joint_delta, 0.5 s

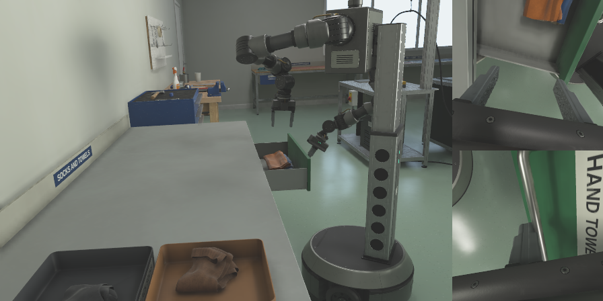R joints -25 -7 0 91 -17 -37 -114, 307 -127 676, 47 30 -83, 70 44 56, 0. L joints 83 13 -119 125 -72 -26 143, 351 143 921, 7 4 -100, -84 -53 -8, 80. Torso joints 867. Base. Camera -370 1859 1321, 50 -82 -27, -86 -51 -5

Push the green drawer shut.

R542486479471533486488501 L500501500499501500498500 B500500500
